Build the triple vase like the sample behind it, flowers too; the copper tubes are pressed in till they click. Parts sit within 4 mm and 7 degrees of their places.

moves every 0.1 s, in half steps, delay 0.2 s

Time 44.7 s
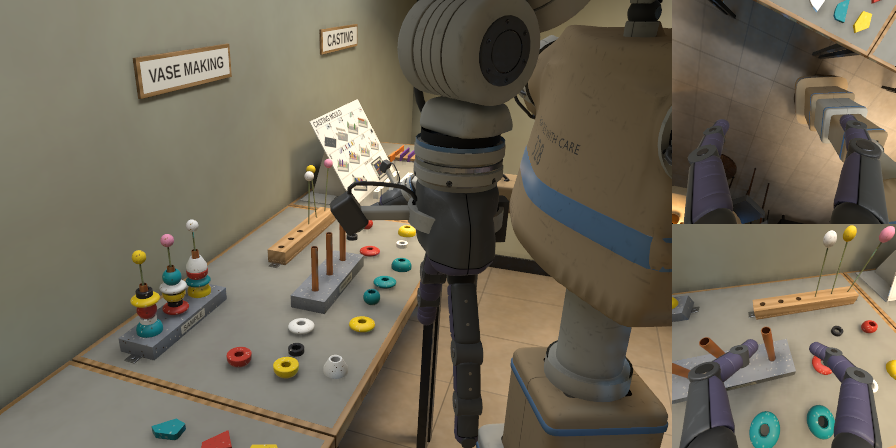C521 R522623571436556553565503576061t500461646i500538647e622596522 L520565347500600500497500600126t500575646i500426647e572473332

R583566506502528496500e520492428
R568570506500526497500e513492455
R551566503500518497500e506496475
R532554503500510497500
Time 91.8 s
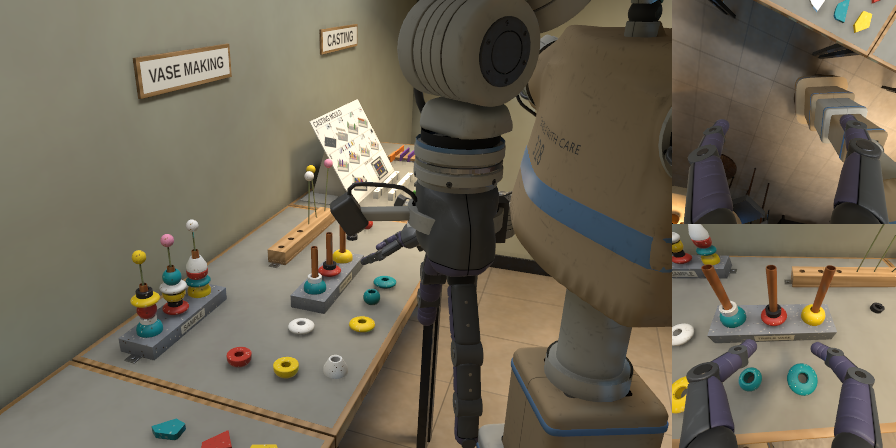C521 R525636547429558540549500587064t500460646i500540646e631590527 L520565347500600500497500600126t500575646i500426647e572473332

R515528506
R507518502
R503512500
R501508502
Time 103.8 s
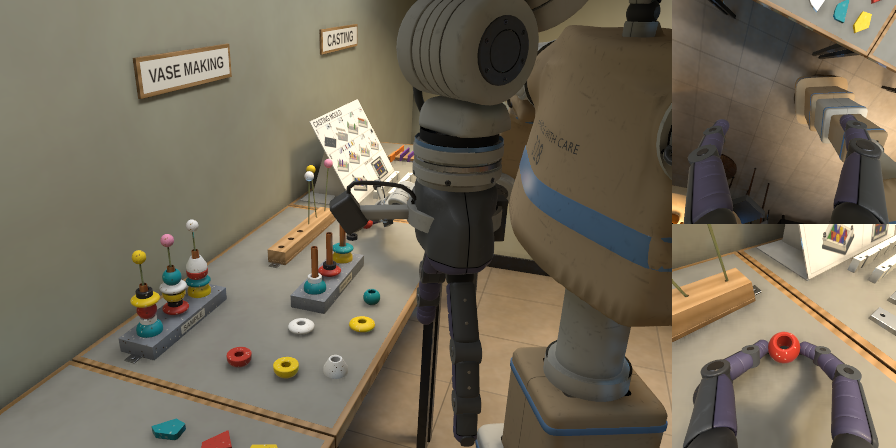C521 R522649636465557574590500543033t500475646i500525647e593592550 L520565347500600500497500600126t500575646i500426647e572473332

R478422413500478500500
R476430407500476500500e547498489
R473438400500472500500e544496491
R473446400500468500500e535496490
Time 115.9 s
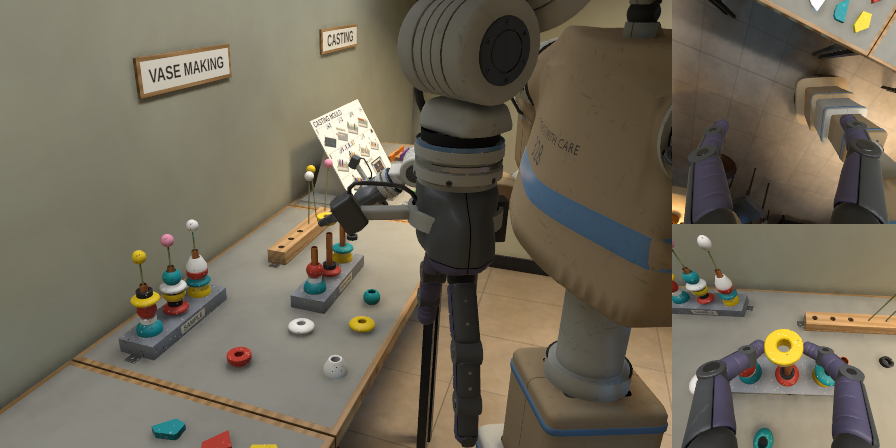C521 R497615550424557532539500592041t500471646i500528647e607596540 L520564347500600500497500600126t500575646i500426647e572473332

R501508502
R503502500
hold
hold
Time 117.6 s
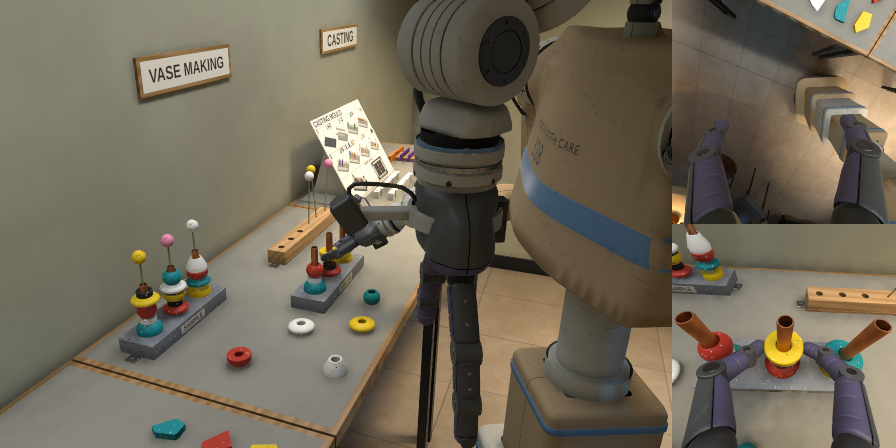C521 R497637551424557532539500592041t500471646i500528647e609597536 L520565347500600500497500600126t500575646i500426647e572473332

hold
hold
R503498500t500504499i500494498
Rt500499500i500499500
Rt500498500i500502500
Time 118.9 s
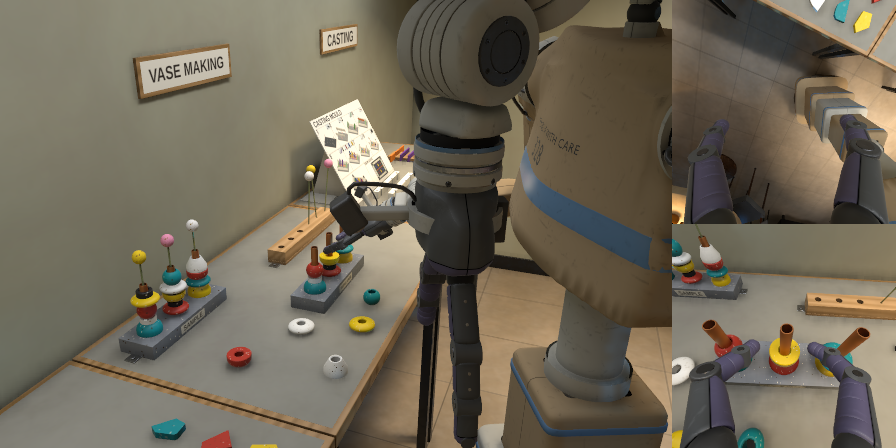C521 R501623546423557529535500594056t500464646i500536647e612595538 L520565347500600500497500600126t500575646i500426647e572473332

R470450409500482500500e450536432
R454474402500482500500e436536421
R445490401500480500500e433526430
R443506405500478500500e439516451
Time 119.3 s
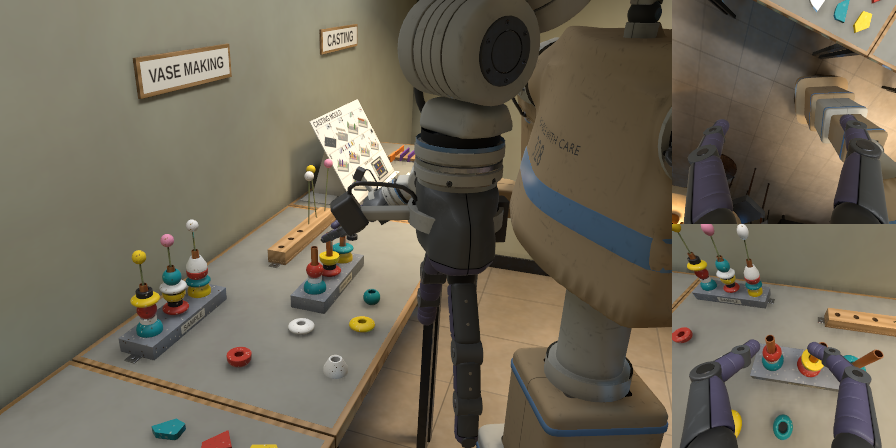C521 R495615530420557520524500597056t500464646i500536647e604601527 L520565347500600500497500600126t500575646i500426647e572473332

R440516407500478500500e443510469
R440524413500478500500
R437528412498478501500
R439534415497478500500
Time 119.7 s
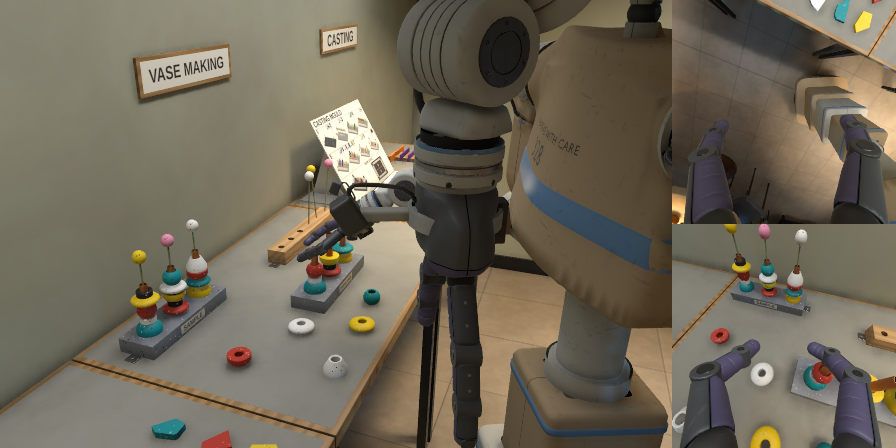C521 R482618510418557508509499600056t500464646i500536647e592603519 L520565347500600500497500600126t500575646i500426647e572473332

R438540417497480500500
R439546421500480500500
R439554421500480500500
R445558429497484500500
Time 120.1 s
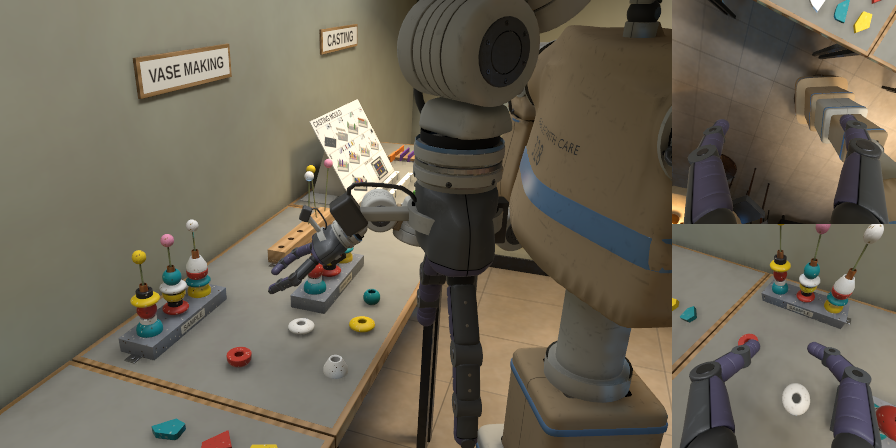C521 R468627492418557496495499600056t500464646i500536647e580603512 L520565347500600500497500600126t500575646i500426647e572473332

R450562435497486500500
R463558453
R478548469
R492536486
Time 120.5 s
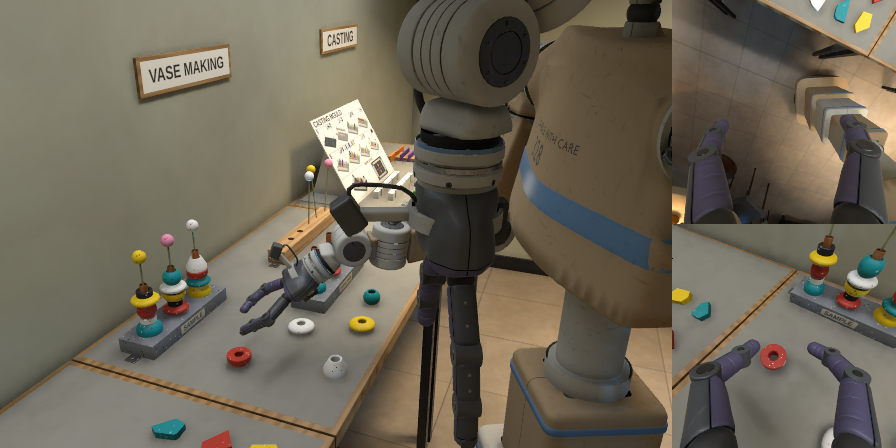C521 R457639479419558489486499599056t500464646i500536647e569600505 L520565347500600500497500600126t500575646i500426647e572473332

R498526497
R502516503
R502510503
R502504503
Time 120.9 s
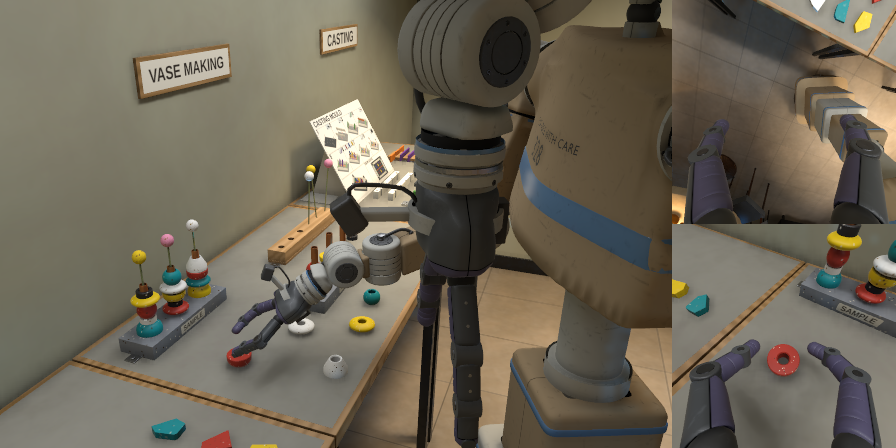C521 R455645477419558488486500599056t500464646i500536647e567599503 L520565347500600500497500600126t500575646i500426647e572473332

hold
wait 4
R504498502
hold
hold
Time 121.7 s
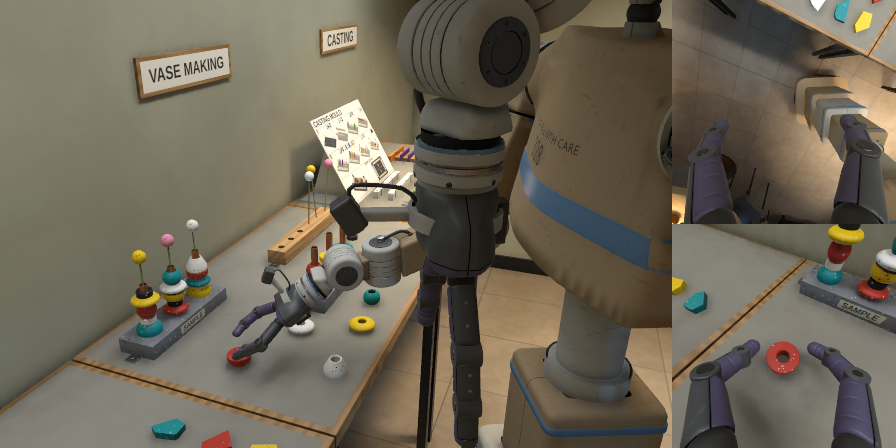C521 R455646477419558488486500599056t500464646i500536647e567599503 L520565347500600500497500600126t500575646i500426647e572473332

hold
R504514502
R508530501
R507532499
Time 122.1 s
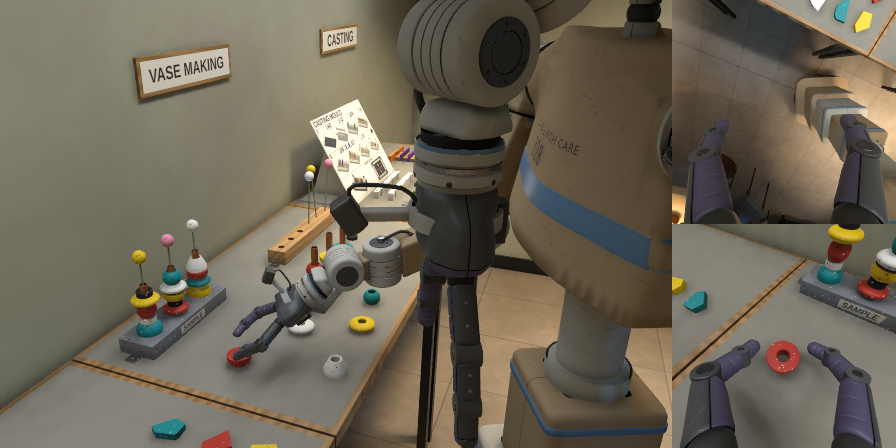C521 R456647477419558488486500599056t500464646i500536647e567599503 L520565347500600500497500600126t500575646i500426647e572473332

R504522502
R502510503
hold
hold
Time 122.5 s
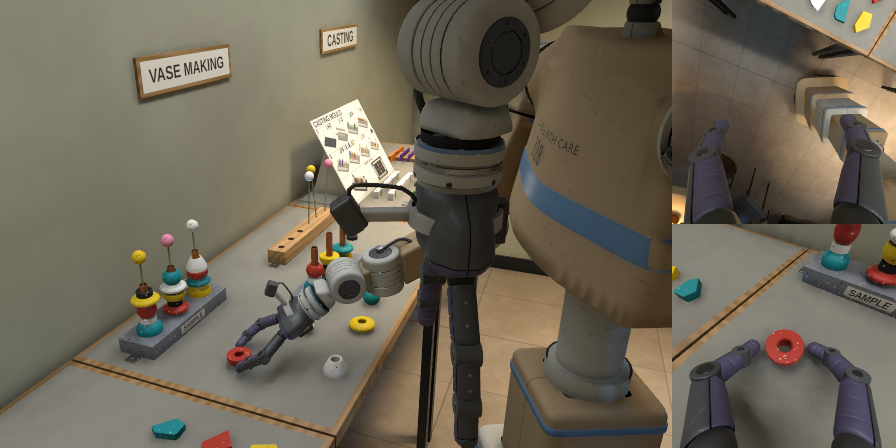C521 R456653477419558488486500599056t500464646i500536647e566599502 L520565347500600500497500600126t500575646i500426647e572473332

R501496502
hold
hold
hold
R500496500
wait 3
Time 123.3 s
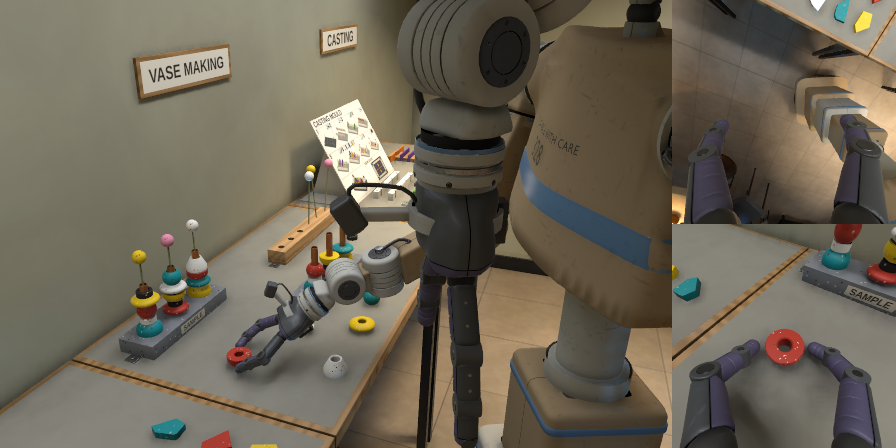C521 R456653476419558488486500599056t500464646i500536647e566598502 L520565347500600500497500600126t500575646i500426647e572473332

Rt500512500i500488500
Rt500503500i500496500
Rt500506499i500490498
Rt500501500i500499500
Rt500505499i500494499
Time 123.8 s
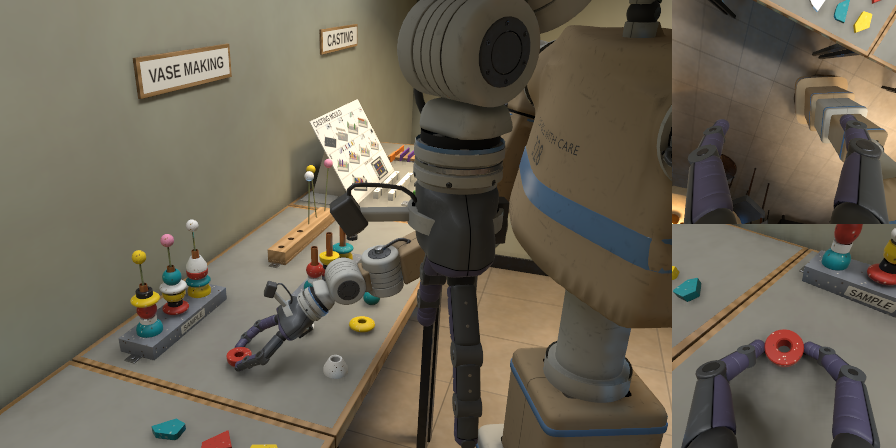C521 R456653476419558488486500599044t500469646i500529646e566598502 L520565347500600500497500600126t500575646i500426647e572473332

Rt500509499i500490498
Ri500488497
Ri500488497
Rt500508498
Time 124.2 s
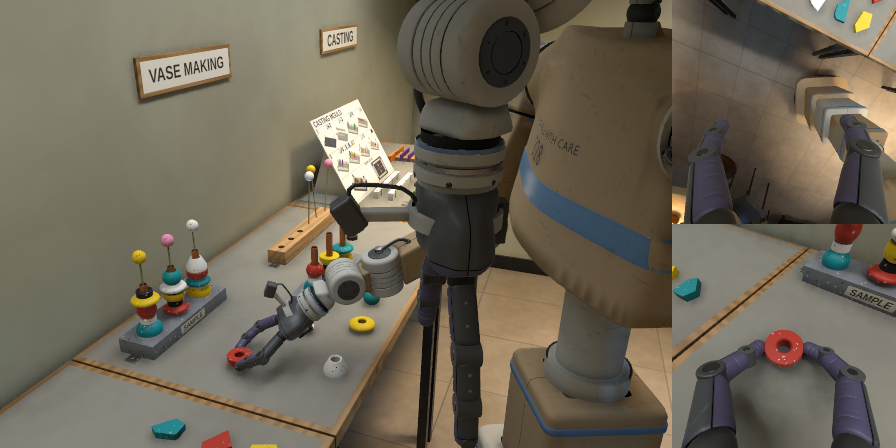C521 R456653476419558488486500599041t500471646i500529646e566598502 L520565347500600500497500600126t500575646i500426647e572473332

hold
R505484506e503502513
R507458512
R516436531500502500500
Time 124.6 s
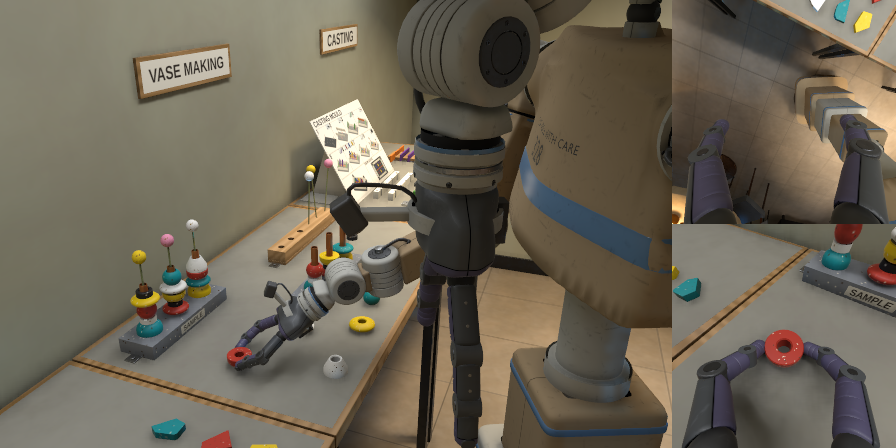C521 R456652477419558488486500599041t500471646i500528646e566599503 L520565347500600500497500600126t500575646i500426647e572473332

R527424555500510500500
R539424573498516501500
R544428582498520501500
R545436587500522500500
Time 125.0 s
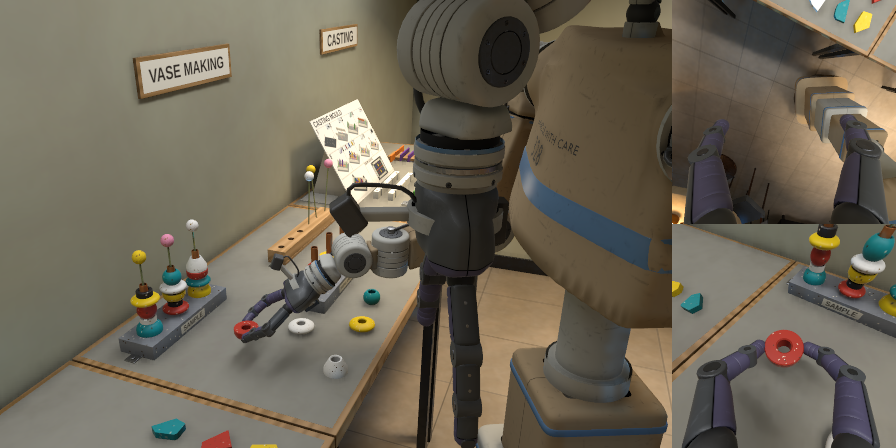C521 R461638486419558493491500600041t500471646i500528646e575602509 L520565347500600500497500600126t500575646i500426647e572473332

R546442591500524500500e535506531
R547446593500526500500e530504532
R547448596501528502500e527502528
R548452597501528502500e521500524
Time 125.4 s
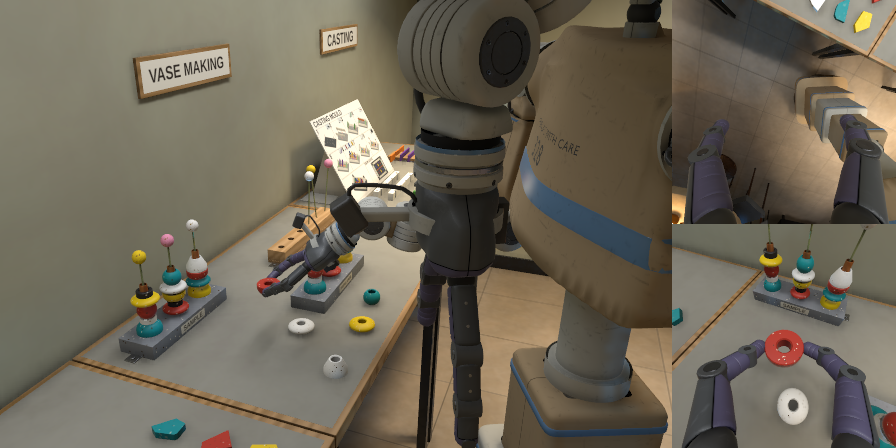C521 R471626504419558506507501600041t500471646i500528646e583603515 L520565347500600500497500600126t500575646i500426647e572473332

R551456598500530500500e517498522
R551460598500530500500
R549462599502528499500
R550466600502528499500
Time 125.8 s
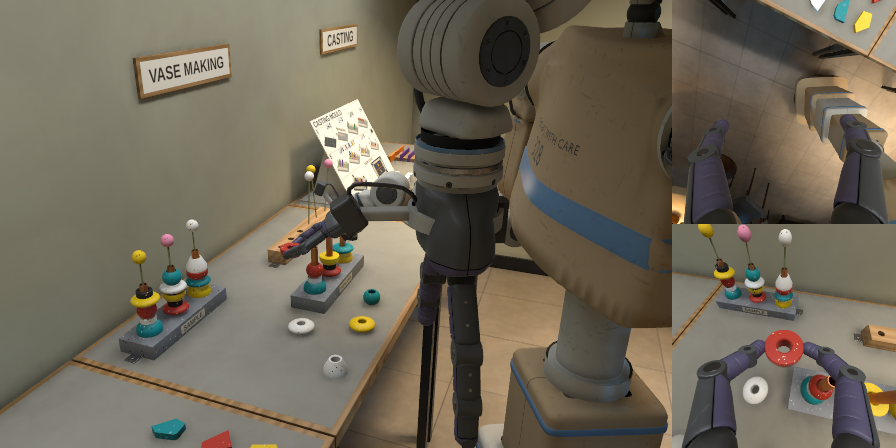C521 R482615527421557523529501596041t500471646i500528646e588603520 L520565347500600500497500600126t500575646i500426647e572473332

R551472602502528499500
R554478605502526499500
R554484605500524500500e527492545
R554492605501522502500e549484560
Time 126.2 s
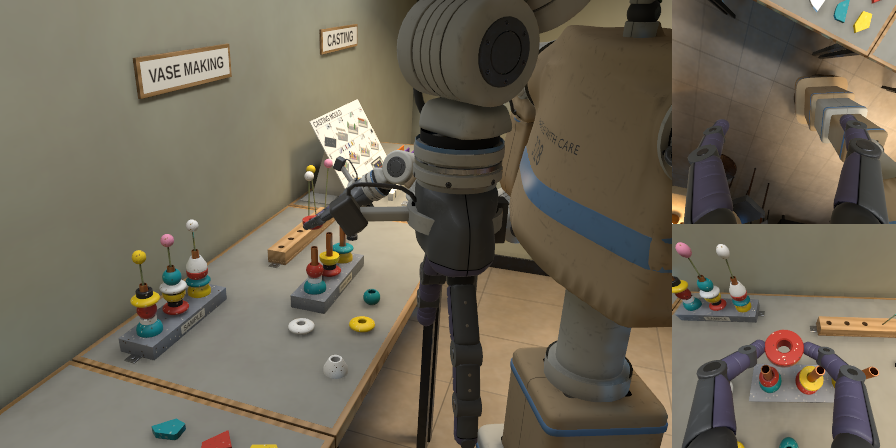C521 R492610544426558535543500590041t500471646i500528646e591602524 L520565347500600500497500600126t500575646i500426647e572473332

R551504602501520502500e573476565
R545516587500514500500e579472550
R535528561500508500500e567474531
R524530534500502500500e544482514
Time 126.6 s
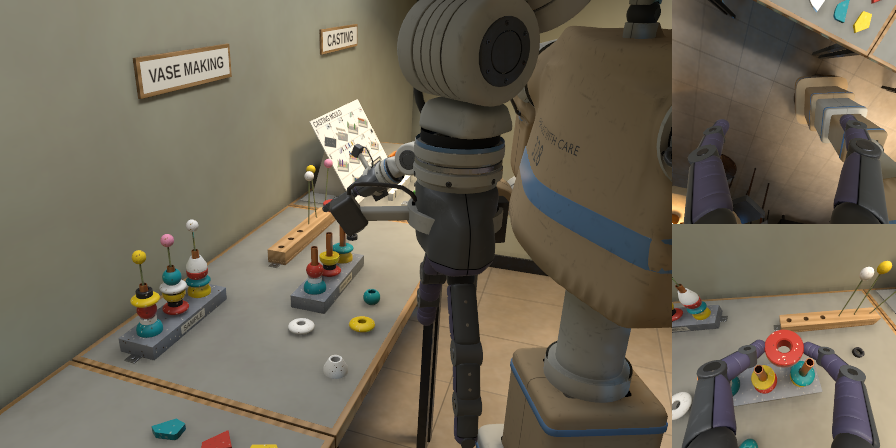C521 R502611565432557545555500583041t500471646i500528646e605598536 L520565347500600500497500600126t500575646i500426647e572473332

R514524515e525492506
R508518507
R504512502
hold
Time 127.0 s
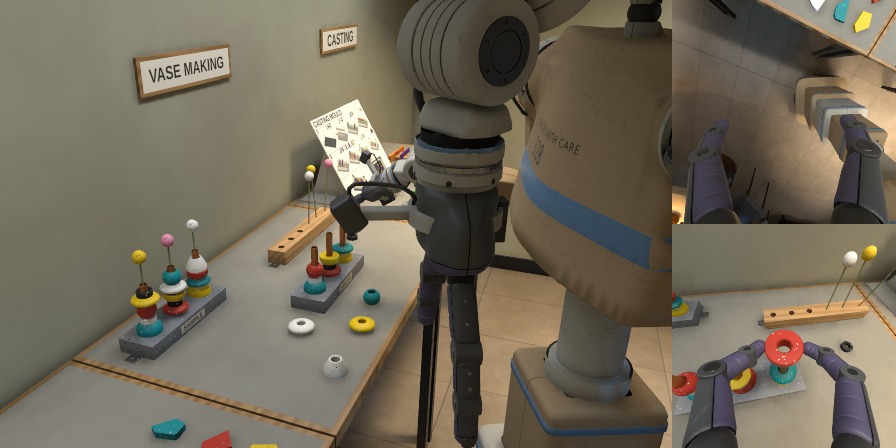C521 R505617570432558546556500583041t500471646i500528646e611596538 L520565347500600500497500600126t500575646i500426647e572473332

R502500499
hold
hold
R503498500
hold
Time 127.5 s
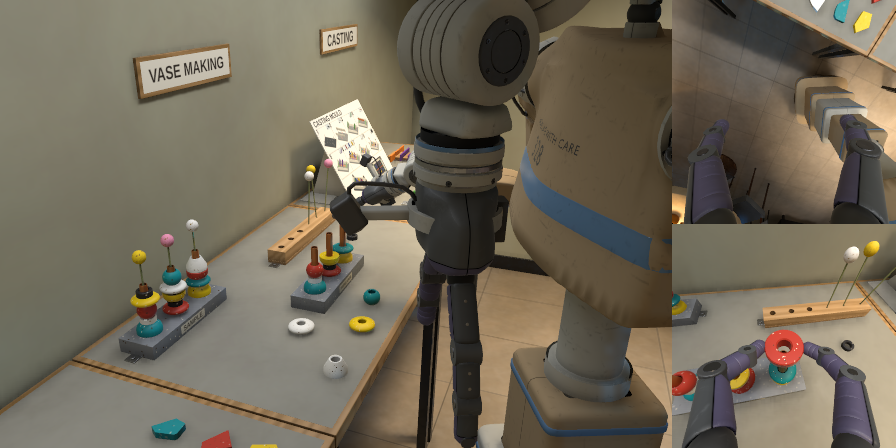C521 R505618570432557546556500583041t500471646i500528646e611596538 L520565347500600500497500600126t500575646i500426647e572473332

R503500500
R500506500
R500512500
R500516500
R503524500
R503540500
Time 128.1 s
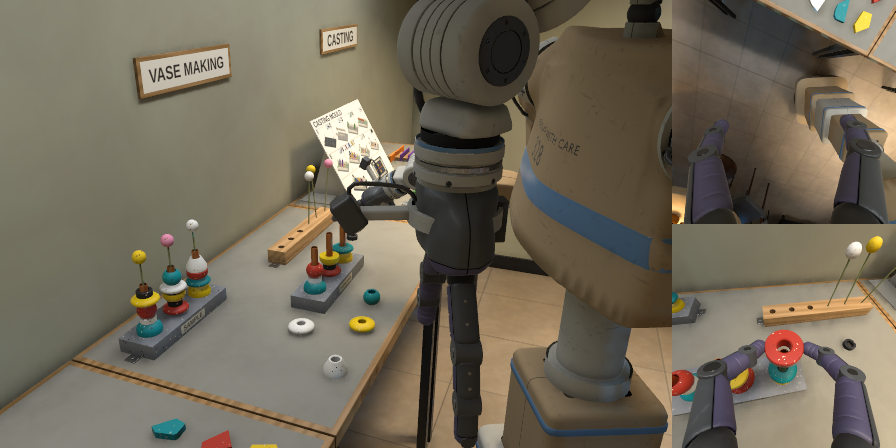C521 R505620570432558546556500583041t500471646i500528646e611596537 L520565347500600500497500600126t500575646i500426647e572473332

R503550500
R503554500
R502548499
R502534499
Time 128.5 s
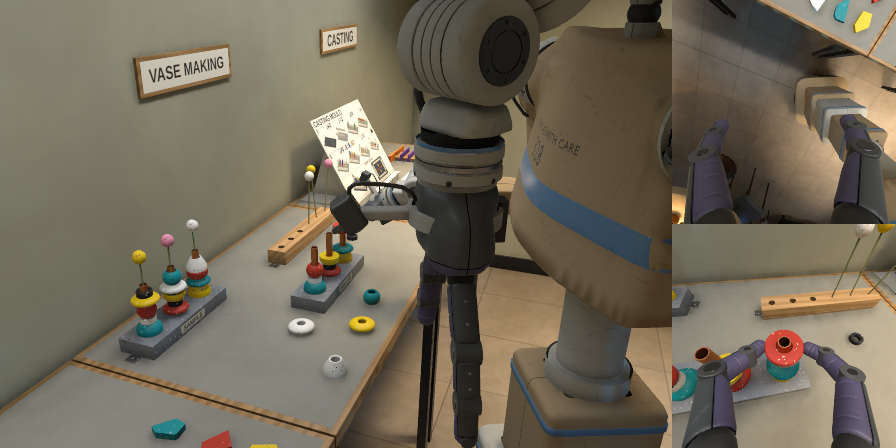C521 R505630570432558546556500583041t500471646i500528646e612597534 L520565347500600500497500600126t500575646i500426647e572473332

R503518500
R503506500
hold
hold
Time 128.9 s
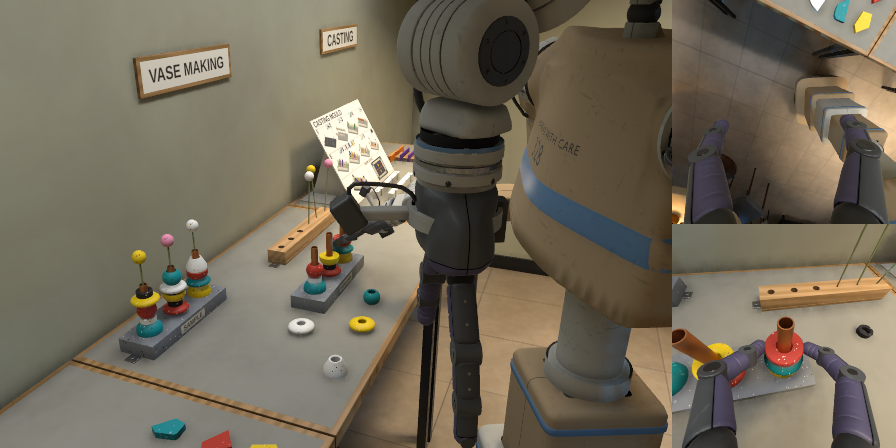C521 R505636570432558546556500583041t500471646i500529646e611598533 L520565347500600500497500600126t500575646i500426647e572473332

Rt500504499i500494499
R500498500t500501500i500499500
Rt500498500i500502500
R503492500t500496500i500504500e502496509
R504482499t500489500i500510500
R509474495t500489500i500510500
R521460484500498500500t500493500i500507500
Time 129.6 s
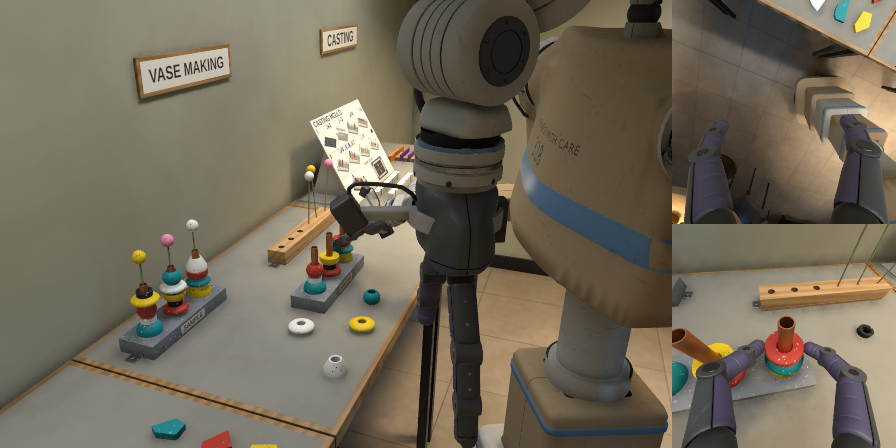C521 R505634570432557546556500583050t500467646i500533646e612597534 L520565347500600500497500600126t500575646i500426647e572473332

R533446467500496500500
R527442441501494502500
R516448416501492502500
R498464400500490500500
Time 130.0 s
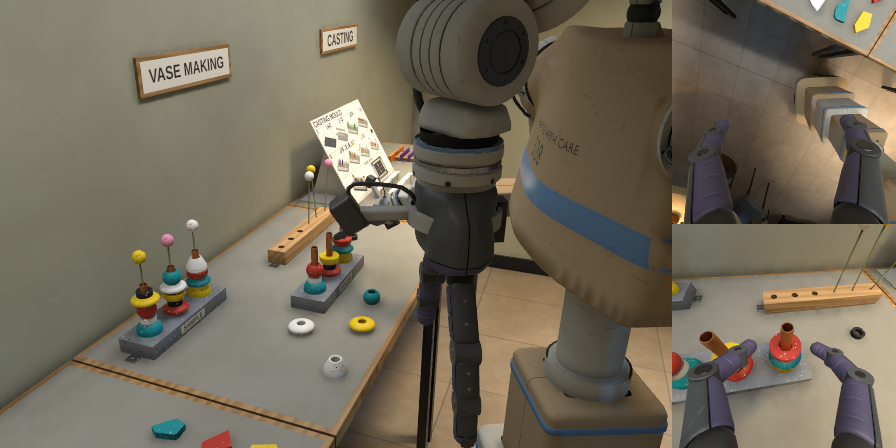C521 R510625562431557544553500585064t500460646i500539646e617596530 L520565347500600500497500600126t500575646i500426647e572473332

R481482391500490500500
R466500392500488500500
R459512395500488500500
R454524399500486500500
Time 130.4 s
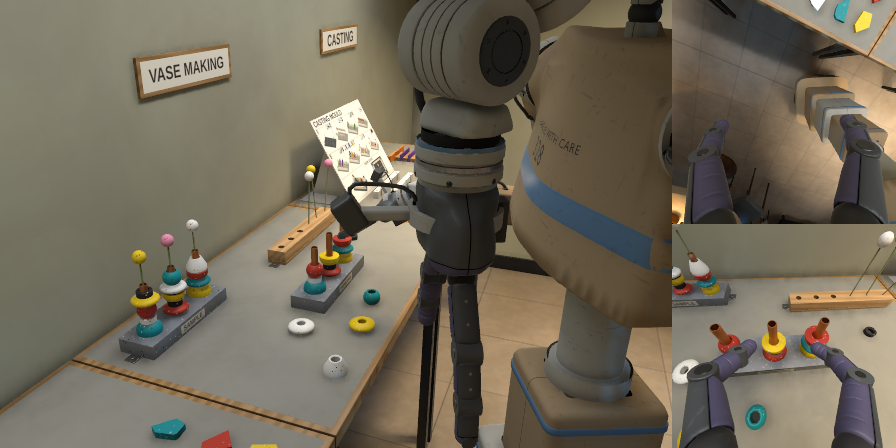C521 R506620541427557538547501588064t500460646i500539646e611601508 L520565347500600500497500600126t500575646i500426647e572473332

R451530401500486500500e460504465
R449538408500488500500e457506493
R446546415500488500500
R447556422500488500500
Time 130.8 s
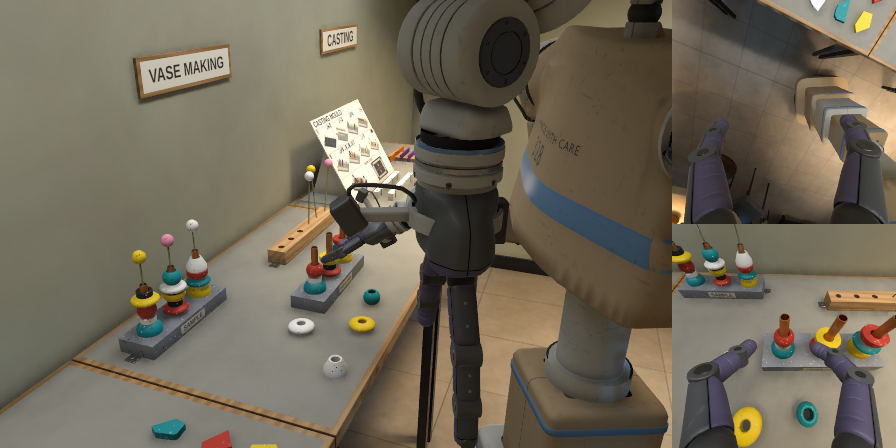C521 R495627520424557532539500592064t500460646i500539646e602602499 L520565347500600500497500600126t500575646i500426647e572473332

R450560430499490498500e452504504
R465554451e457504513
R475548474
R487538490498498501500
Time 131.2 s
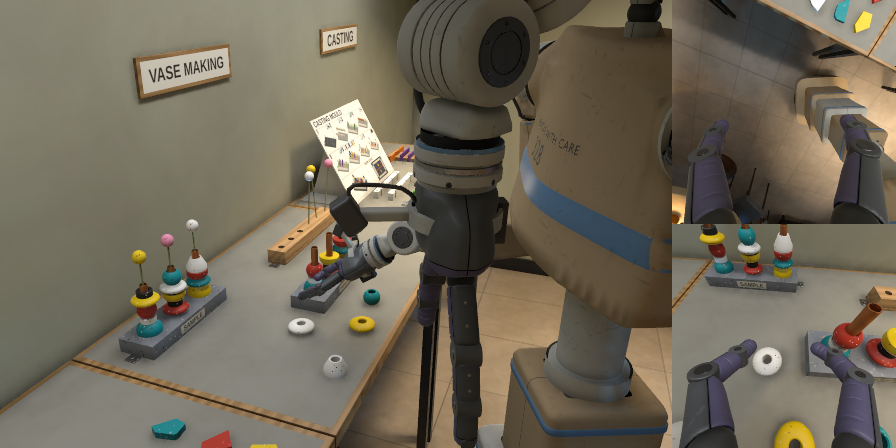C521 R485637506423557528534499594064t500460646i500539646e593603499 L520565347500600500497500600126t500575646i500426647e572473332

R495526496
R501514502
R501508502
R502504503
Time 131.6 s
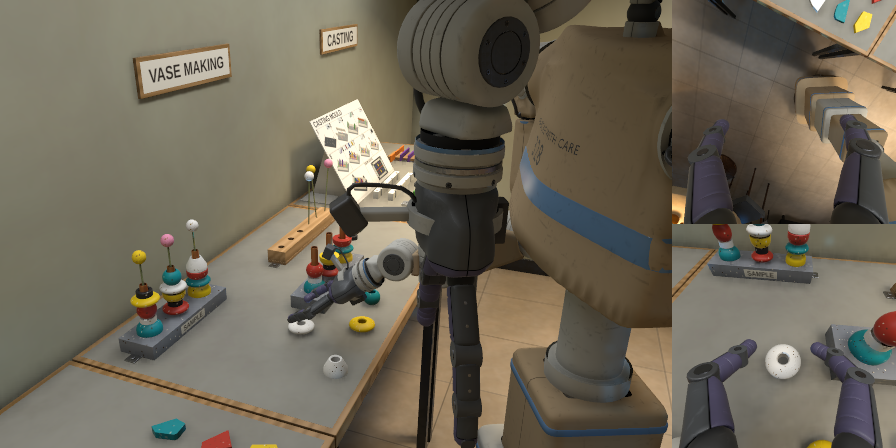C521 R483645504422557527533500594064t500460646i500539646e591603499 L520565347500600500497500600126t500575646i500426647e572473332

hold
hold
hold
R504518502
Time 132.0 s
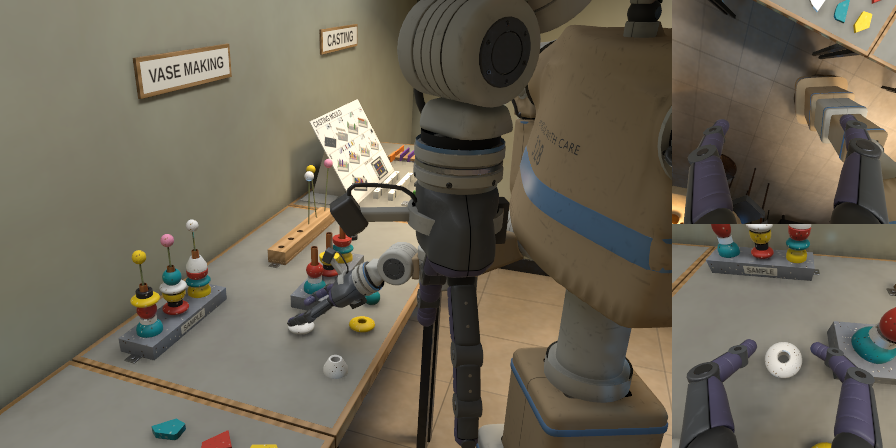C521 R483646504422557527533500594064t500460646i500539646e591603499 L520565347500600500497500600126t500575646i500426647e572473332

R504538502
R504542502
R503528500
R503514500
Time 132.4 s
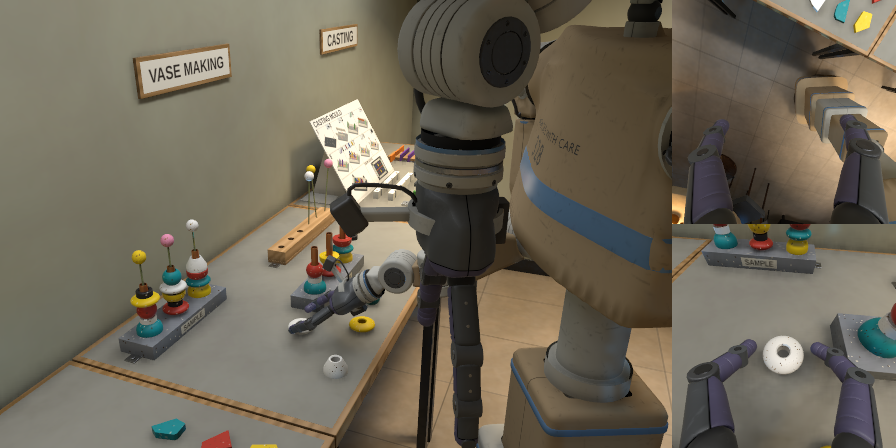C521 R483652504422557527533500594064t500460646i500539646e591603499 L520565347500600500497500600126t500575646i500426647e572473332

hold
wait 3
Rt500512500i500488500
Rt500503500i500495500
Rt500507499i500490499
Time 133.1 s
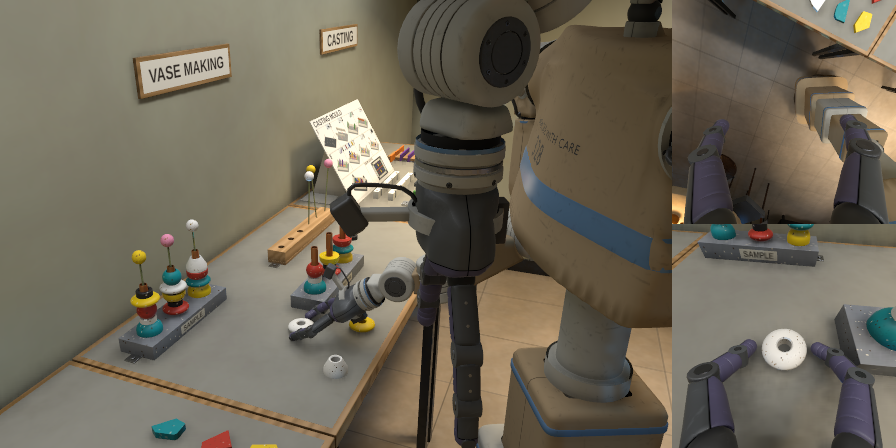C521 R483654504422557527533500594064t500460646i500540646e590603499 L520565347500600500497500600126t500575646i500426647e572473332

Rt500508498i500487497
hold
Rt500508499i500489498
Rt500508499
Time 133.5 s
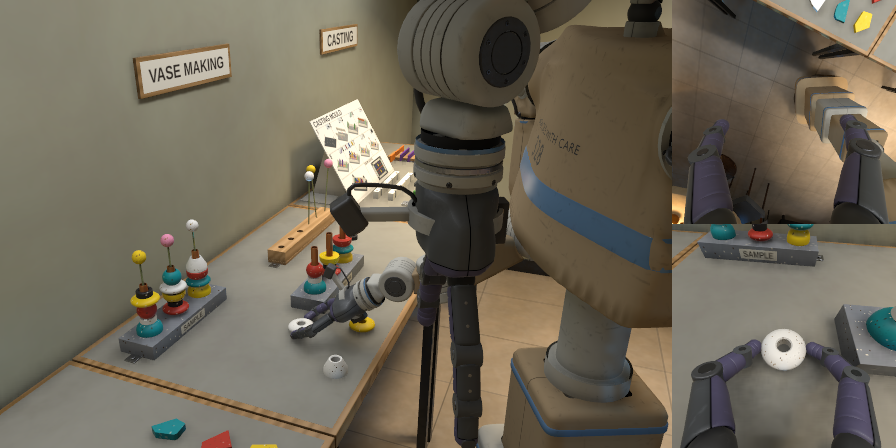C521 R483654504422557527533500594049t500467646i500532646e590603499 L520565347500600500497500600126t500575646i500426647e572473332

hold
R501484504
R502460506
R503432510
R506408518500502500500
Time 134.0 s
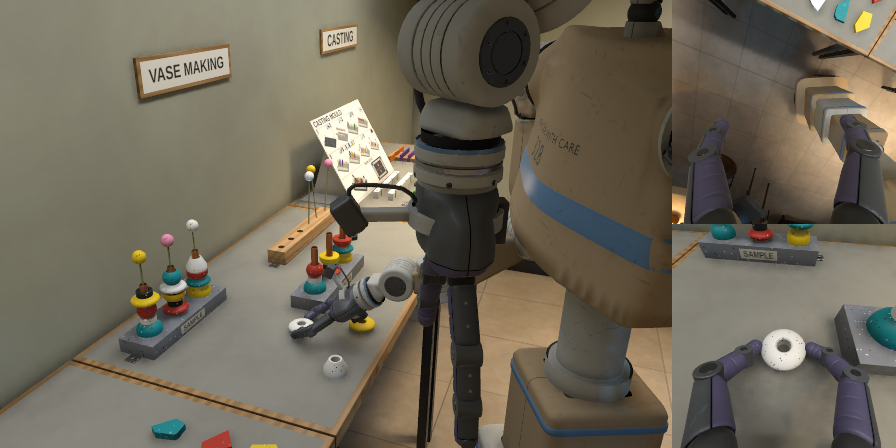C521 R483652504423557527533500595049t500467646i500532646e591603499 L520565347500600500497500600126t500575646i500426647e572473332

R509398528e501502504
R512396539500504500500e494502505
R514402550
R517408561500504500500
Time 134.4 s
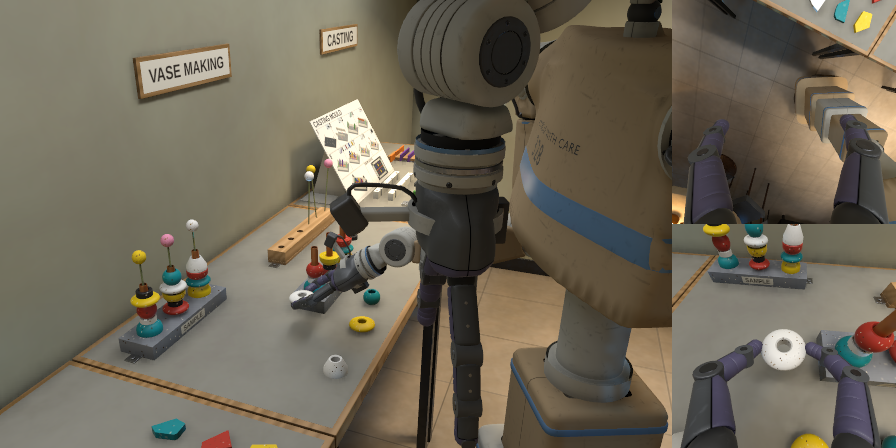C521 R485631509423558527534500594049t500467646i500532646e593603500 L520565347500600500497500600126t500575646i500426647e572473332

R521418572501504502500
R525430584501504502500
R527448593500504500500
R529464602500506500500
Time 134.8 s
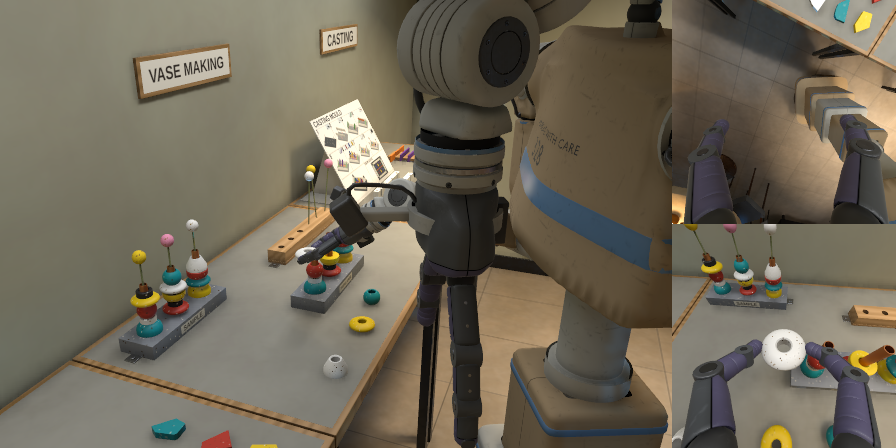C521 R488616520423557529535500594049t500467646i500532646e591603503 L520565347500600500497500600126t500575646i500426647e572473332

R528484605
R529506599501504502500e578480649
R526522579
R519532551500500500500
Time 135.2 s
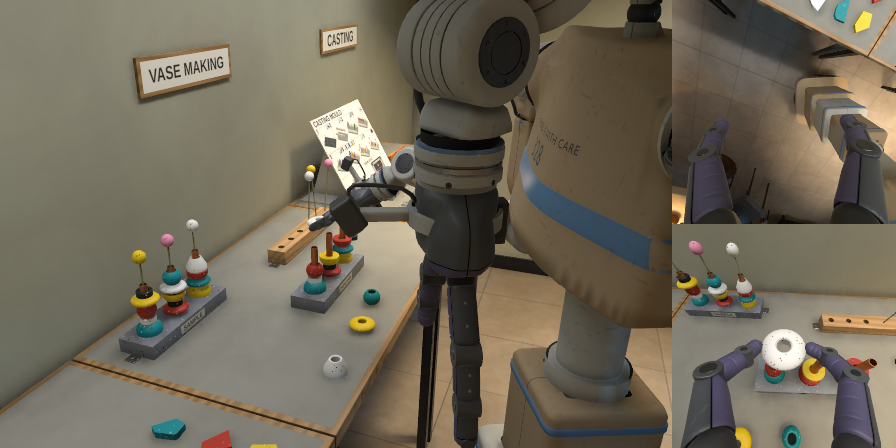C521 R494610541424557531538500592049t500467646i500532646e599602523 L520565347500600500497500600126t500575646i500426647e572473332

R512530526
R505524509
R503516500
R503512500
